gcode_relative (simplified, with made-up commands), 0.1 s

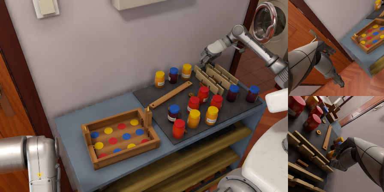R 680 -488 120, 37 4 -93, 21 97 13, 15, tips 16 35 134, 26 66 135, 6 66 135, -11 43 72. L 548 513 265, 0 0 -100, -94 33 0, 104, tips 9 10 133, 25 -112 135, 7 -113 135, -11 -113 131. Base. Camera 18 555 944, 55 -49 -68, -65 -76 2

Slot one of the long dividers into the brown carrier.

T1 G91 G1 X15.3 Y-2.3 Z-10.4 A0.0 B0.0 C0.0 S14.9
